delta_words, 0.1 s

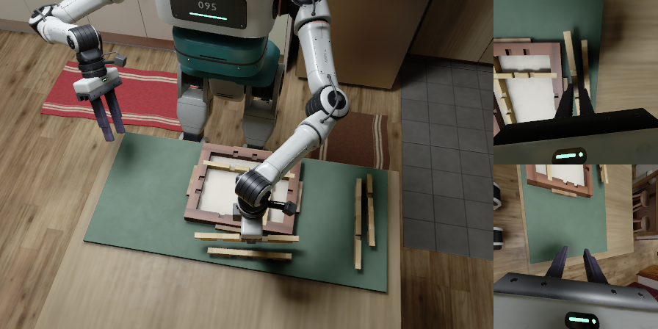R -361 980 700, 16 85 -51, -36 -43 -83, 40. L 17 1060 430, 0 100 0, -3 0 -100, 13. Base. Camera 1132, 0 85 52, 100 0 0

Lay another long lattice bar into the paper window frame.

R right 0 L left 1 up 20 away 6 cw 7 close 13 B500500500
